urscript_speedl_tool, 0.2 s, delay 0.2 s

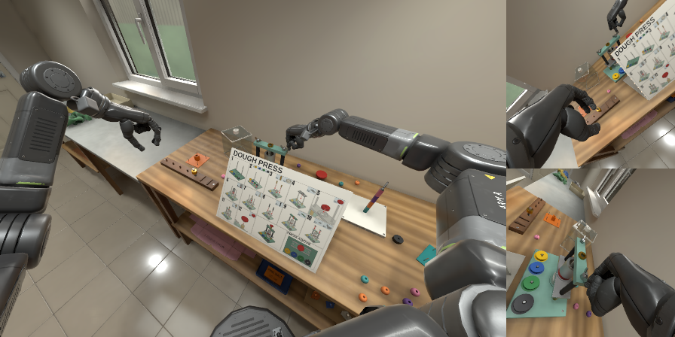R 157 429 591, -10 98 14, -61 -18 77, 0, tips 21 44 81, 17 48 124, 6 43 74, -10 40 66, -22 38 60. L -325 300 437, 0 100 0, -64 0 -77, 27, tips 15 -26 125, 24 -68 125, 6 -68 125, -10 -40 66, -21 -39 59. Base. Head -15 42. Camera 638, 0 68 73, 100 0 0

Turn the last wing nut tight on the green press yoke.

speedl(in_tool([-0.039, 0.015, 0.007, 0.00, 0.00, 0.00]), a=5) # right
rq_move(255) # right
set_thumb([0.000, 0.000, 0.000]) # right
set_index([0.000, 0.000, 0.000]) # right
set_middle([0.000, 0.000, 0.000]) # right
set_ring([0.000, 0.000, 0.000]) # right
set_little([0.000, 0.000, 0.000]) # right
speedl(in_tool([0.000, 0.000, 0.000, 0.00, 0.00, 0.00]), a=5) # left
rq_move(183) # left
set_thumb([0.000, 0.000, 0.000]) # left
set_index([0.000, 0.000, 0.000]) # left
set_middle([0.000, 0.000, 0.000]) # left
set_ring([0.000, 0.000, 0.000]) # left
set_little([0.000, 0.000, 0.000]) # left
set_base([0.001, 0.000, 0.00])
set_head([0.00, 0.00])
